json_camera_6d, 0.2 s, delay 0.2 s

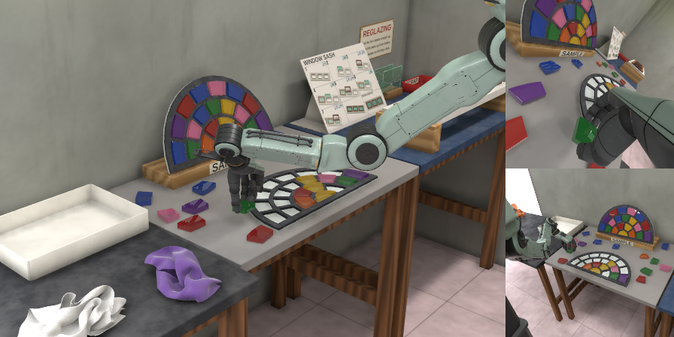R -28 94 1991, -1 92 39, 41 -35 84, 42, tips 20 24 149, 30 86 150, 8 86 150, -13 49 72. Base. Camera 927, 1 -92 -39
{"arm": {"position": [-0.028, 0.094, 1.991], "rotation": [-0.911, -0.165, 0.379, 0.413, -0.350, 0.841], "gripper": 0.042, "thumb": [0.020, 0.024, 0.149], "index": [0.030, 0.086, 0.150], "middle": [0.008, 0.086, 0.150], "ring": [-0.013, 0.049, 0.072]}, "base": [0.000, 0.000, 0.000]}

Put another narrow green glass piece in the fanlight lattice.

{"arm": {"position": [0.006, 0.055, 2.036], "rotation": [-0.990, -0.063, 0.125, 0.140, -0.390, 0.910], "gripper": 0.028, "thumb": [0.021, 0.039, 0.146], "index": [0.030, 0.078, 0.148], "middle": [0.008, 0.078, 0.148], "ring": [-0.013, 0.050, 0.069]}, "base": [0.000, 0.000, 0.000]}
